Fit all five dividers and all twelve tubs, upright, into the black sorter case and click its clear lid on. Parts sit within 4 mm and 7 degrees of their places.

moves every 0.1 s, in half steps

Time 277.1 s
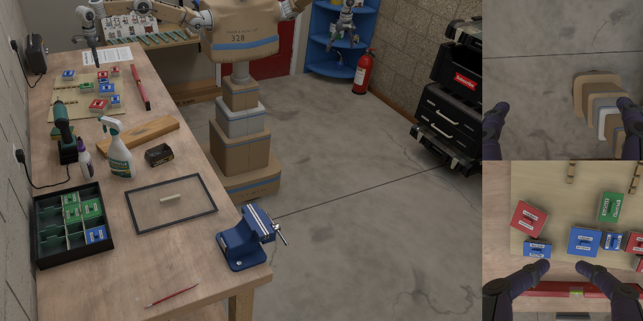C539 R326718706502600500464500593031t500476646i500523646e381657741 L629705737500600500408500461126t500575646i500426647e609638788

R487548559
R483562575499502502500
R479572586
R478578594499502502500
R478576590499502502500
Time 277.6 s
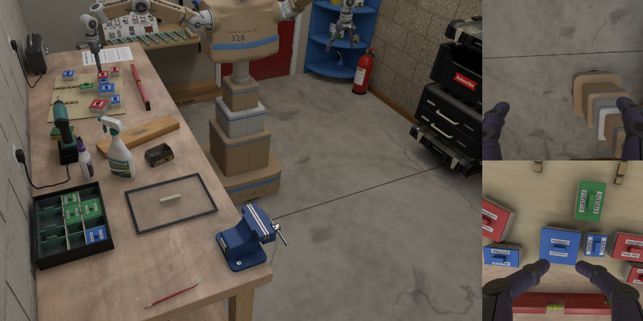C539 R321735724501600500466501594031t500476646i500523646e379657747 L629705737500600500408500461126t500575646i500426647e609638788

R480570582501502503500
R483560568501502503500
R488544549
R493530531
R498514518
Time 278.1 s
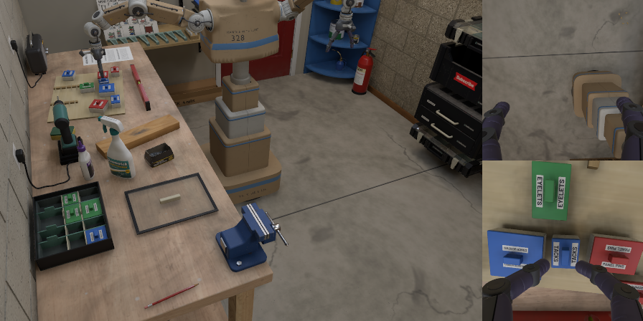C539 R316750739501600500467501594031t500476646i500523646e375663751 L628705737500600500408500461126t500575646i500426647e609638788

R499504508
R501498503
hold
R501500503t500504500i500496500
R503512503t500507498i500492498
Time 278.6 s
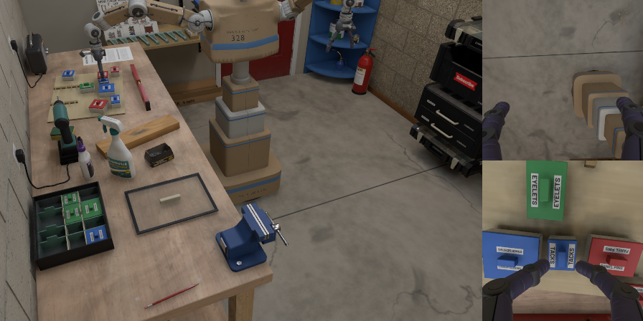C539 R316751740500600500467500594029t500477646i500523646e375664751 L629705737500600500408500461126t500575646i500426647e609638788

R504524501t500503500i500497500
R504526501t500506498i500492498
R502520501t500499501i500501501
Ri500502501
R501502503t500497501
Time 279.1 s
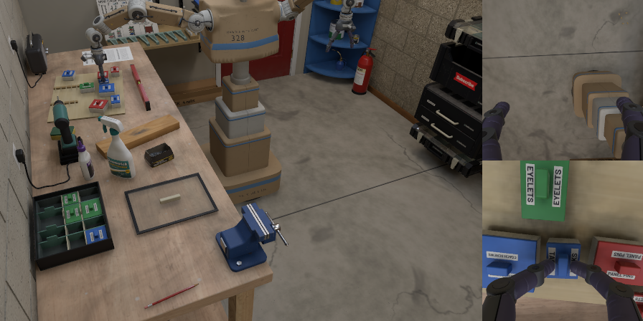C539 R317757740501600500467500594020t500481646i500518646e374667750 L628705737500600500408500461126t500575646i500426647e609638788

hold
hold
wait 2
R499498504t500499500
hold
hold
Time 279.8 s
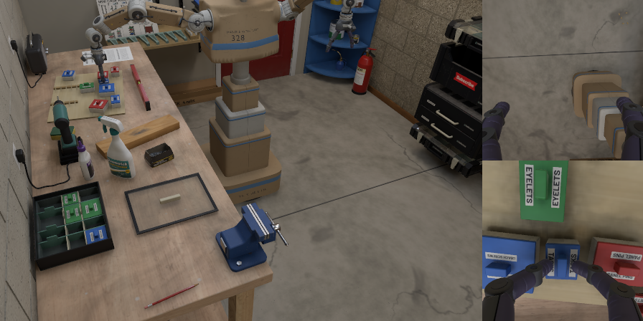C539 R316757740500600500467500594023t500480646i500519646e374667751 L629705737500600500408500461126t500575646i500426647e609638788

Ri500501500
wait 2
Rt500505500i500496500
hold
Rt500505500i500496500
Rt500505500i500496500
Rt500505500i500496500
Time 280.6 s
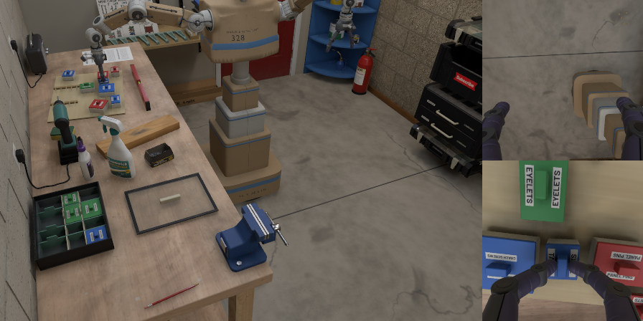C539 R316757740500600500467500594012t500486646i500514646e374667751 L629705737500600500408500461126t500575646i500426647e609638788

Rt500505500i500496500
Rt500499500i500495500
Rt500505498i500493497
Rt500514493i500481490
Rt500523488i500471483
R501490503t500524487i500470482
R501474503t500523488i500470482
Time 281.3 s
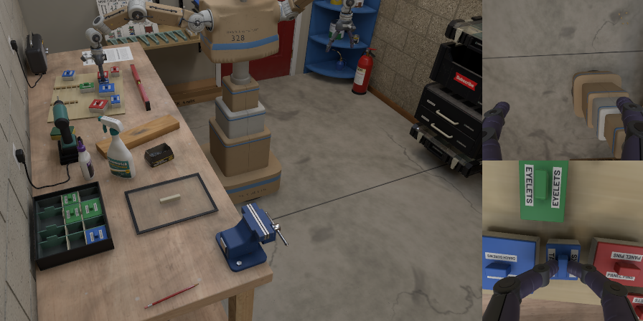C539 R316757740500600500467500594006t500489645i500511646e374667751 L628705737500600500408500461126t500575646i500426647e609638788

R501448503
R501424504
R501400503
R501382503
R501370503
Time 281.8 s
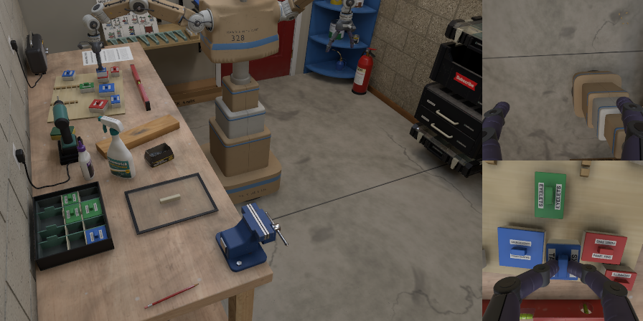C539 R316737740500600500467500594005t500489645i500511646e377657753 L629705737500600500408500461126t500575646i500426647e609638788

R501364503
R503366503
R502366505
R511376504
R525394501500498500500
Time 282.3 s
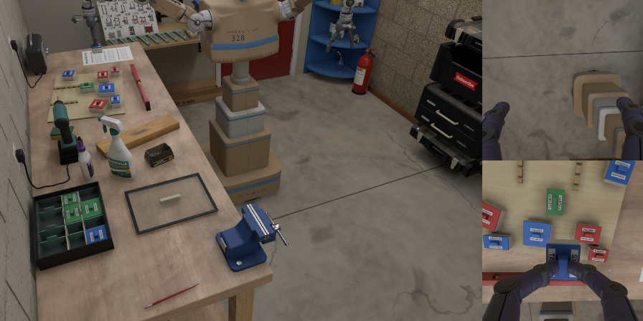C539 R317704740500600500467500594005t500489645i500511646e380649759 L628705737500600500408500461126t500575646i500426647e608638788

R541410498501496498500
R554420498501496498500
R551434500499496497500
R540450502498496499500
R525470503
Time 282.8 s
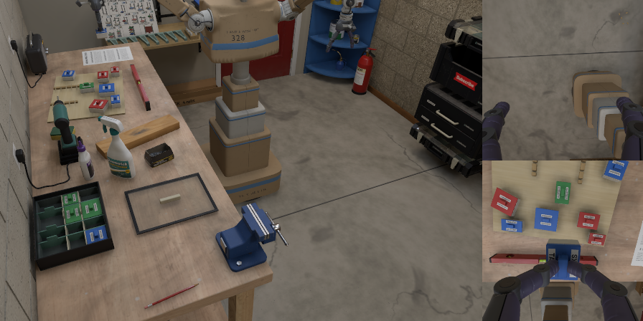C539 R328686739500600500464500593005t500489645i500511646e389638761 L629705737500600500408500461126t500575646i500426647e609638788

R512486502
hold
hold
hold
hold
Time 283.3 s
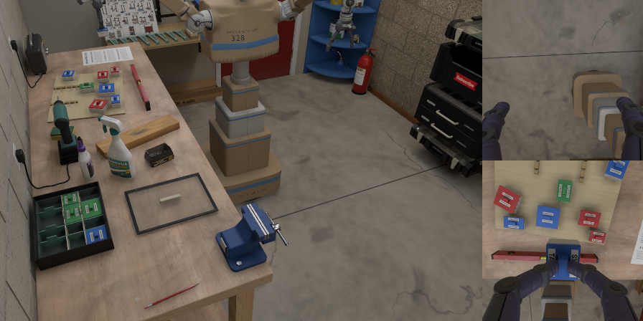C539 R329684739500600500463500593005t500489645i500511646e390636761 L628705737500600500408500461126t500575646i500426647e608638788

B502499500
B506498500
B509498500
B512497500
B516496500
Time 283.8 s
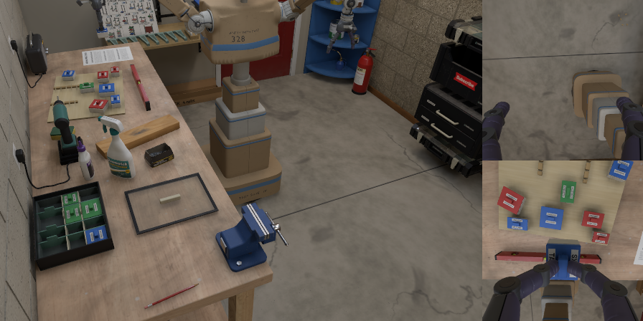C539 R330684735500600500463500593005t500489645i500511646e390636758 L629705733500600500408500461126t500575646i500426647e609638784

B519495500
B522494500
B525493500
B528493500
B530492500
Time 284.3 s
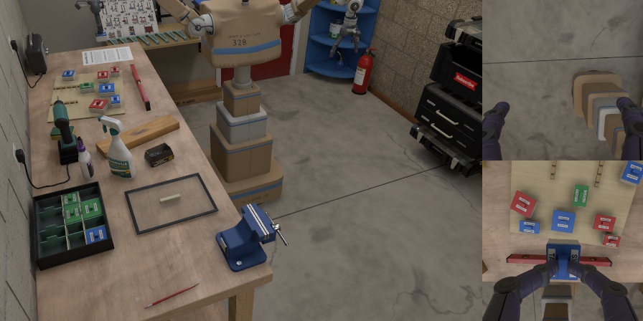C539 R331684722500600500463500593005t500489645i500511646e392636746 L631705720500600500408500461126t500575646i500426647e611638772

B533491500
B536490500
R501498503 B539490500
B542489500
B544489500
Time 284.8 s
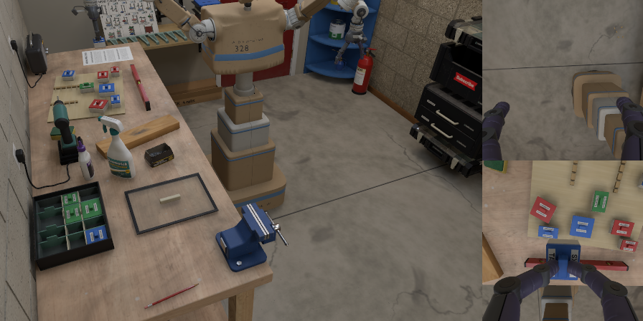C539 R334684702500600500463500593005t500489645i500511646e395636727 L634705700500600500408500461126t500575646i500426647e613638753

B545488500
B546488500
B549487500
B551486500
B553486500
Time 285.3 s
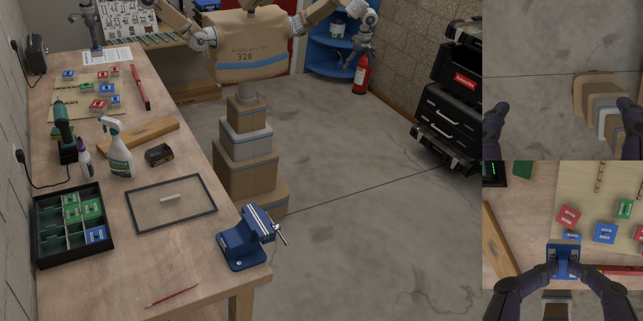C539 R338684677500600500463500593005t500489645i500511646e399636702 L638704675500600500408500461126t500575646i500426647e617638729

B554486500
B553486500
B556485500
B557485500
B557485500
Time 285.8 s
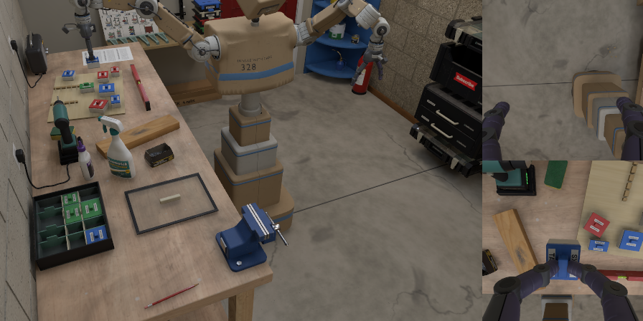C539 R342684648500600500463500593005t500489645i500511646e403636674 L642705646500600500408500461126t500575646i500426647e621638700

B557485500
B557485500
B556485500
B556485500
B557485500
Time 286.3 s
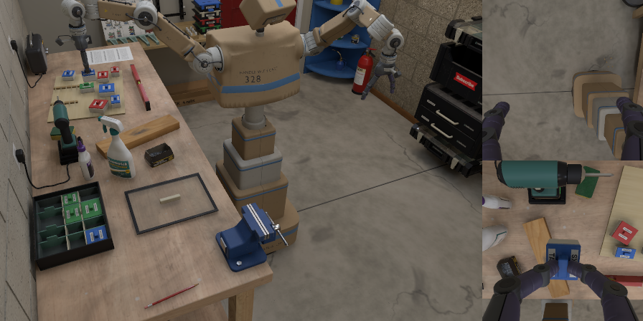C539 R347684619500600500463500593005t500489645i500511646e407636644 L646704617500600500408500461126t500575646i500426647e626638671

B556485500
B555485500
B554485500
B553486500
B553486500
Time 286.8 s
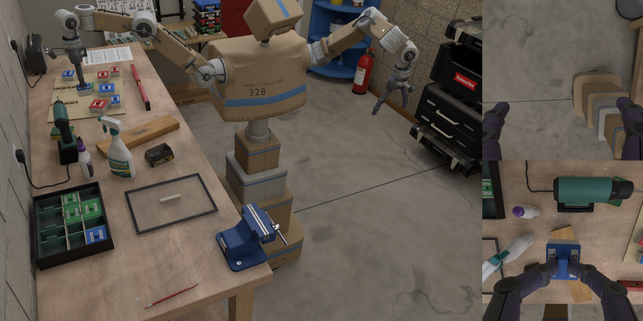C539 R351684590500600500463500593005t500489645i500511646e411636615 L650704588500600500408500461126t500575646i500426647e630638642

B551487500
B549487500
B547487500
B545488500
B543489500
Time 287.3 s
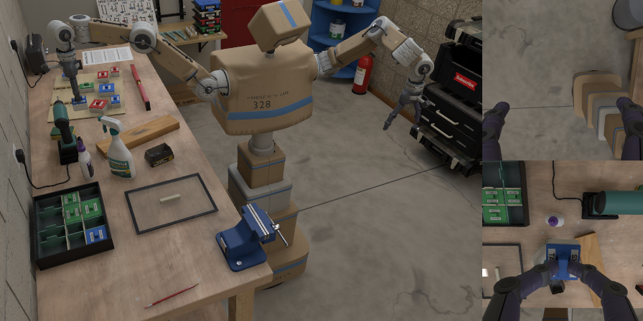C539 R354684565500600500463500593005t500489645i500511646e415636590 L654704563500600500408500461126t500575646i500426647e634638616

B541489500
B538490500
B536491500
B533491500
B531491500
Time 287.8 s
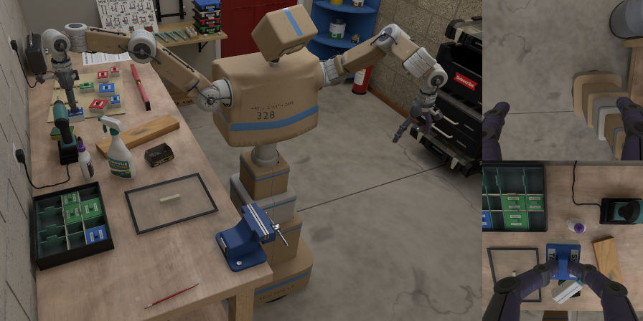C539 R357684546500600500463500593005t500489645i500511646e418636570 L657705544500600500408500461126t500575646i500426647e637638596

B527493500
B525494499
B521494500
B519495500
Rt500522489i500469481 B516496500
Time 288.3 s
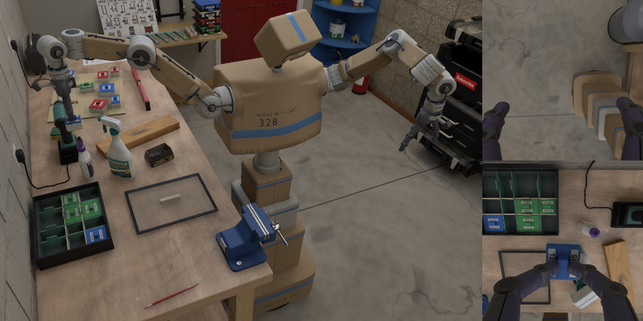C539 R359684534500600500463500593005t500489645i500511646e420636558 L659704532500600500408500461126t500575646i500426647e639638584

B513497500
B509497500
B505498500
hold
hold
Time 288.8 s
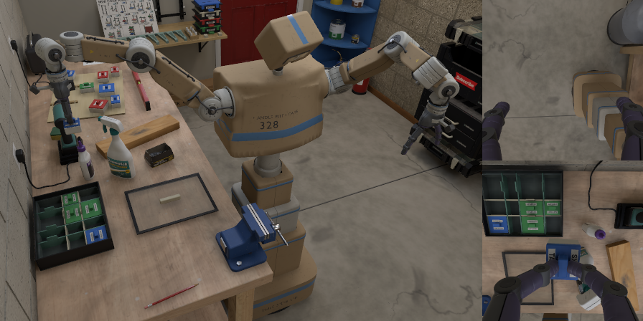C539 R359684531500600500463500593005t500489645i500511646e420636553 L659704528500600500408500461126t500575646i500426647e639638580

hold
hold
hold
hold
hold
R502508494
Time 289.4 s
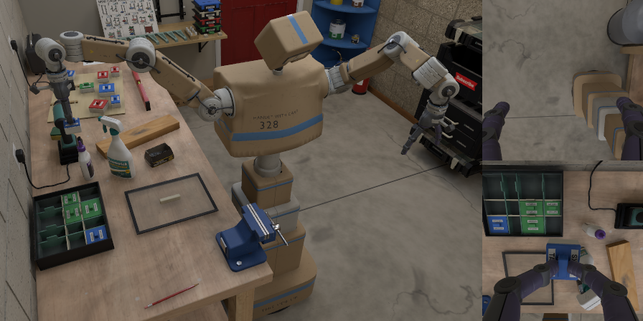C539 R359684531500600500463500593005t500489645i500511646e420636553 L659705528500600500408500461126t500575646i500426647e639638579

R502520482
R503540463
R503554450500498500500
R503572433
R505582423
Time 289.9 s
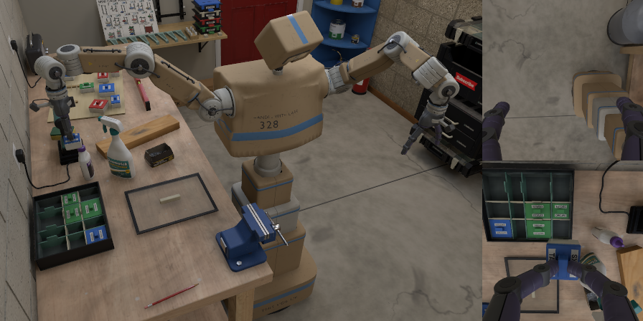C539 R360696520500600500463500593005t500489646i500511646e420639546 L659705528500600500408500461126t500575646i500426647e639638579

R504588419497498501500
R503592416
R504592414498498499500
R504592414500498500500
R503588416
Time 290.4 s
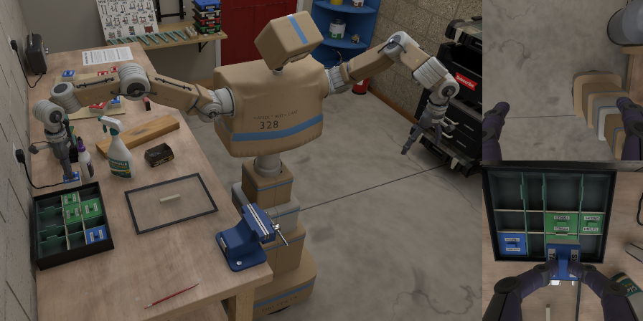C539 R361721498501600501461499592005t500489646i500511646e416651531 L659705528500600500408500461126t500575646i500426647e639638580

R504586420497498501500
R505578429
R502568443497498501500
R500550464
R502536484
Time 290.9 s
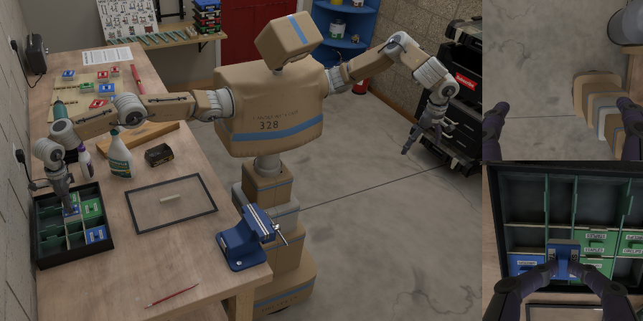C539 R362740481501600501460499592005t500489646i500511646e413670522 L659705528500600500408500461126t500575646i500426647e639638580

R502516494
R502502501
hold
hold
hold
hold
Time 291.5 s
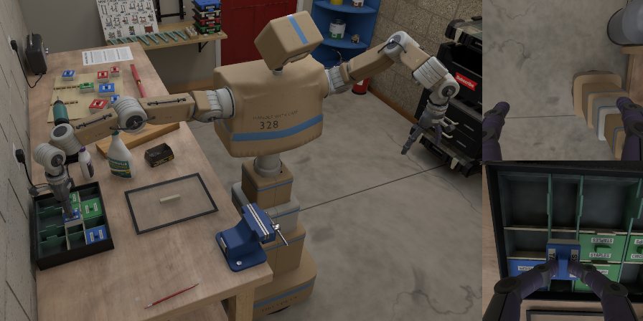C539 R362743480500600500460500592005t500489646i500511646e413672521 L659705528500600500408500461126t500575646i500426647e639638580

R505494504
hold
hold
hold
R499504502
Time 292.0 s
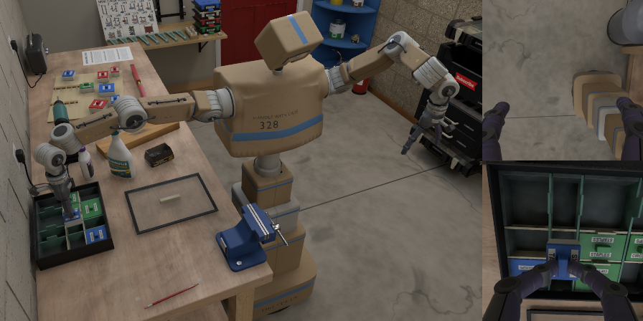C539 R362743480500600500460500591005t500489646i500511646e413671521 L659705528500600500408500461126t500575646i500426647e639638580

R495514502
R497524503
R499528504497500501500
R502534505
R502538505
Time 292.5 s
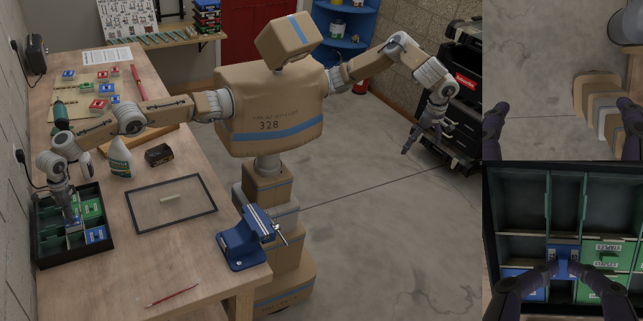C539 R361751480500600500459500591005t500489646i500511646e412676521 L659705528500600500408500461126t500575646i500426647e639638580

R503538503
R501532503
R503522503
R502512505
hold
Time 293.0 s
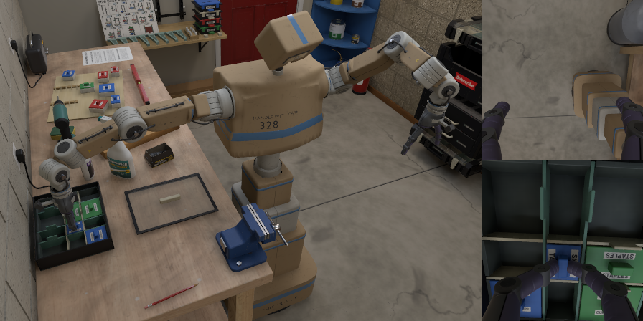C539 R361758479500600499459501591005t500489645i500511646e412681520 L659705528500600500408500461126t500575646i500426647e639638580

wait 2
Rt500516492i500476487
Rt500506498i500491497
Rt500499500i500501500
Rt500497500i500503500
Rt500496500i500503500
Rt500497500
hold
Ri500502500
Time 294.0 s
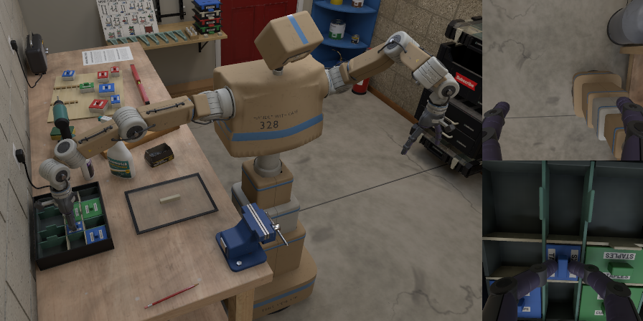C539 R361758479500600499460501591012t500486645i500514645e412681520 L659705528500600500408500461126t500575646i500426647e639638580

R503496503t500498501
R503482503i500503501
R503464503t500497501i500502501
R502434505i500500501
R504412506t500499500i500500501
R505398508500506500500
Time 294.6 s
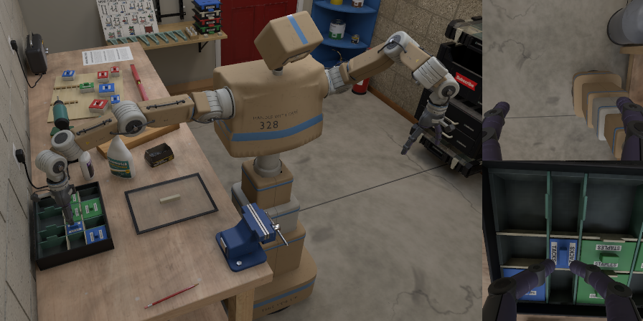C539 R361747479500600499460501591017t500483646i500516647e412674521 L659705528500600500408500461126t500575646i500426647e639638580

R510392512503514499500
R520396527503536499500
R532400541502560501500
R539396555500578500500i500501499
R543398558501582498500
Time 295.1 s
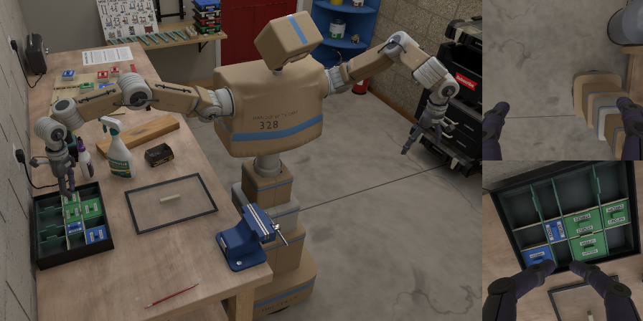C539 R366721486500600499497501600017t500483646i500516647e420650526 L659705528500600500408500461126t500575646i500426647e639638580

R536408552503576499500
R531420543503566499500
R524440532503550499500
R519456524503536499500
R510478514503518499500
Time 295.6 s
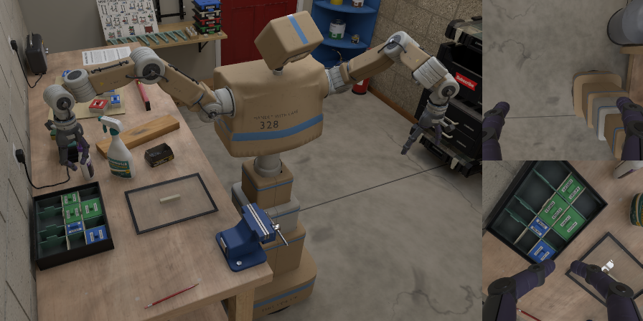C539 R373703496500600499547501588018t500483646i500517646e429635534 L659705528500600500408500461126t500575646i500426647e639638580

R504490506
hold
hold
hold
B498500500
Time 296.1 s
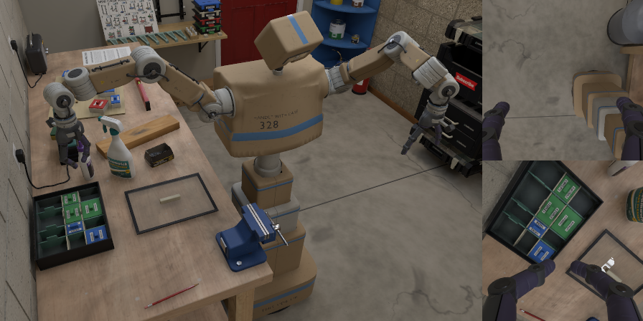C539 R373703497500600500550500587018t500483646i500517646e429635534 L659705528500600500408500461126t500575646i500426647e639638580

B493500500
B487501500
B482501500
B477501500
B472501500
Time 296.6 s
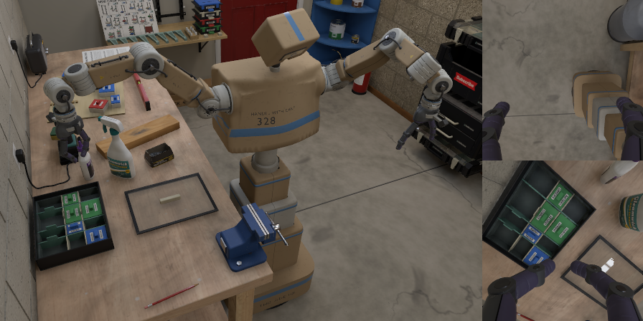C539 R370702505500600500549500587018t500483646i500517646e427635541 L656704536500600500408500461126t500575646i500426647e637637587

B466502500
B461502501
B456502501
B453502500
B447503500
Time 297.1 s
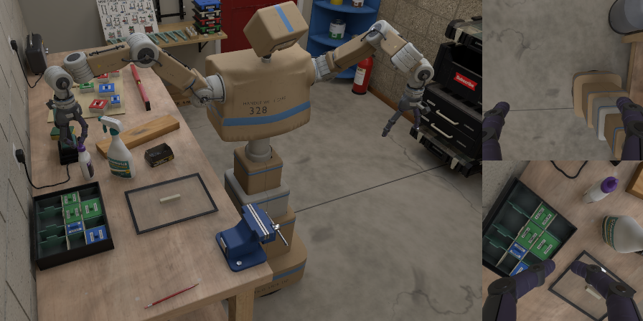C539 R363703525500600500549500587018t500483646i500517646e420635560 L649704557500600500408500461126t500575646i500426647e630637606

B444503500
B440503500
B437503500
B433504501
B430504501
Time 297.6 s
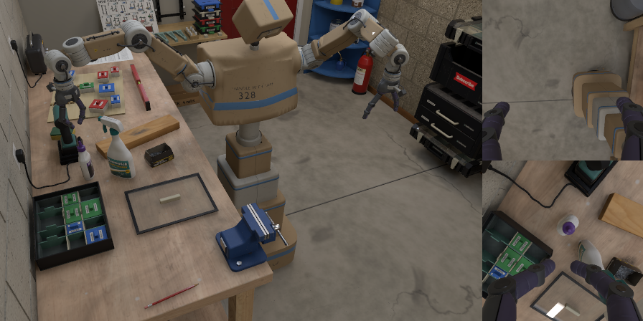C539 R352703554500600500549500587018t500483646i500517646e409635589 L638705587500600500408500460126t500575646i500426647e619638635

B428504500
B427504500
B424504501
B422504501
B422504500
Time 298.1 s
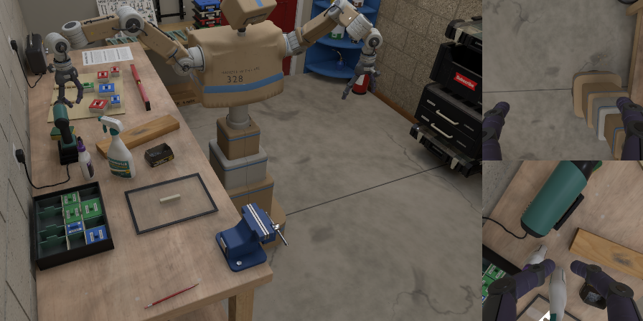C539 R339703590500600500549500587018t500483646i500517646e396635624 L624705623500600500408500460126t500575646i500426647e606638671

B419504500
B421504500
B419504501
B422504501
B422504500
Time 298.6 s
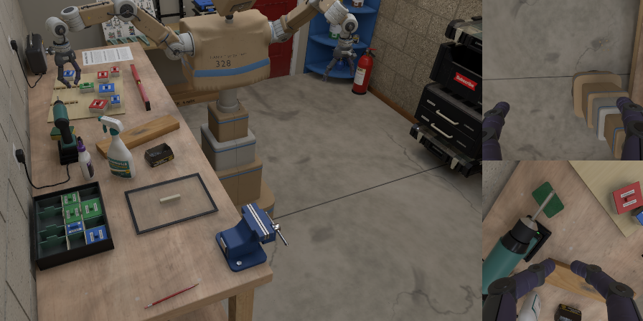C539 R325703628500600500549500587018t500483646i500517646e382635662 L610705662500600500408500460126t500575646i500426647e591638709

B422504500
B424504501
B426504501
B429503500
B432503500
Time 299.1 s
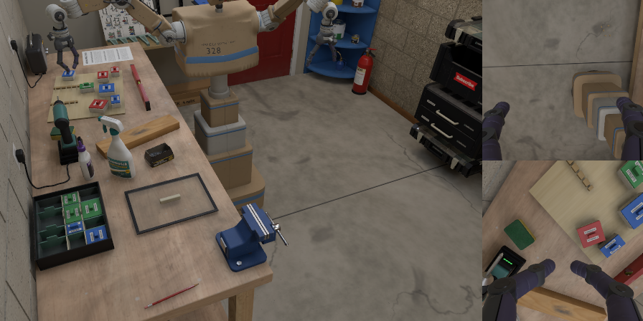C539 R311702664500600500549500587018t500483646i500517646e368635698 L597705698500600500408500460126t500575646i500426647e578638745

B434503500
B437504500
B441503501
B444503501
B450502500
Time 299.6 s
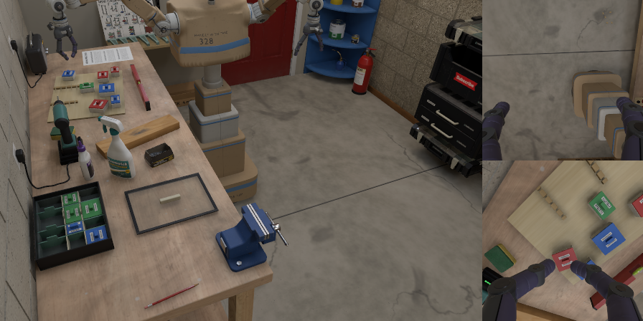C539 R300702692500600500549500587018t500483646i500517646e357635727 L586704727500600500408500460126t500575646i500426647e567638775

B454502500
B458502500
B464502500
B468502500
B472502500
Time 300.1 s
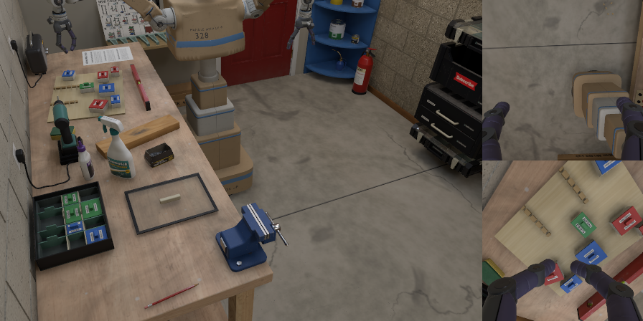C539 R294703710500600500549500587018t500483646i500517646e350635746 L579705744500600500408500460126t500575646i500426647e559638794

B478501500
B484501500
B489501501
B494500500
hold
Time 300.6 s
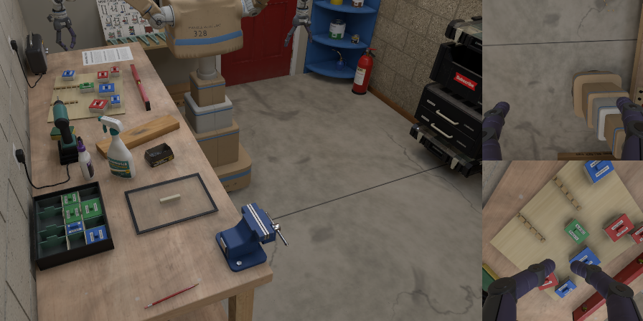C539 R291702716500600500549500587018t500483646i500517646e347635754 L577705751500600500408500460126t500575646i500426647e556638801

hold
hold
hold
R494508517500506500500
R485522529500514500500
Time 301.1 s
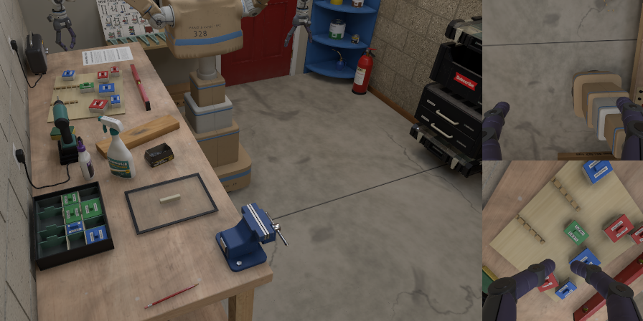C539 R290704718500600500551500586018t500483646i500517646e347635754 L577705750500600500408500460126t500575646i500426647e556638802

R473542545500526500500
R463556559500534500500
R453572575500544500500
R447582585499550502500
R445586591499552502500
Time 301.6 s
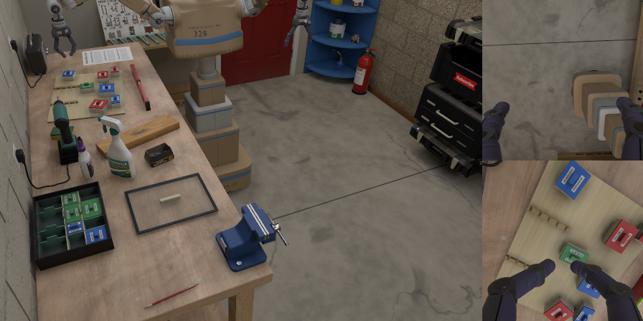C539 R279722734501600500578500563018t500483646i500517646e339640759 L577704750500600500408500460126t500575646i500426647e556638802

R445586593501552503500
R445586591502554501500
R445586586501552503500
R450578579501548503500
R457568570501540503500
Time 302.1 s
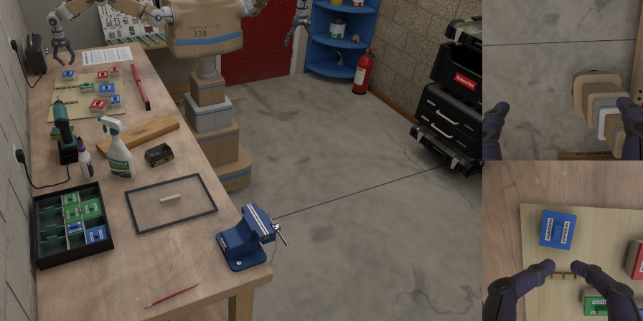C539 R265744755501600500597499523018t500483646i500517646e326655768 L577705750500600500408500460126t500575646i500426647e556638801

R469550548501528503500
R480536531501518503500
R492518516499510502500
hold
R501496504
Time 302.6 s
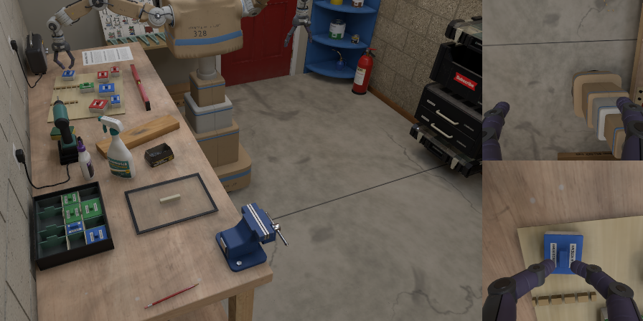C539 R262751760501600499599499512018t500483646i500517646e321662772 L577705750500600500408500460126t500575646i500426647e556638801

hold
hold
hold
R499498504
hold
hold
